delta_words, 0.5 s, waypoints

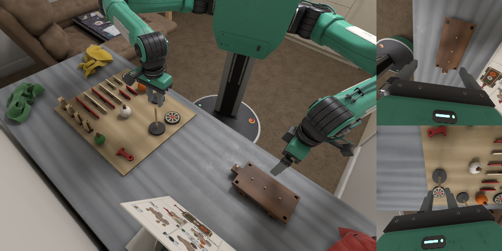R -80 554 554, 0 100 0, -85 0 53, 32. L 325 563 343, -9 99 6, -64 -1 -77, 110. Camera 724, 5 78 63, 100 -6 0

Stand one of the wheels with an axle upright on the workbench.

R left 2 down 56 near 2 L right 0
